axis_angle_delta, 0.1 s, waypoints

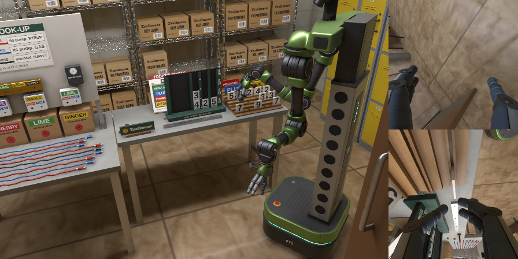R 567 -41 861, 25 36 -90, -83 56 -1, 18, tips 0 -18 146, 12 17 147, -12 17 147. L 86 562 693, 1 59 -81, -2 -81 -59, 126, tips 0 75 145, 12 -74 147, -12 -74 147. Base. Camera -478 1674 1760, 56 -66 -49, -78 -62 -6

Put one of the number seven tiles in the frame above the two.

right position: -0.9 -0.7 -2.2; rotation: 0.47 0.85 0.24 2.9; gripper: 1.9; thumb: 0.0 0.0 0.0; index: 0.0 0.1 0.0; middle: 0.0 0.1 -0.1
left position: 0.0 0.0 0.0
base: 0.0 0.0 0.1
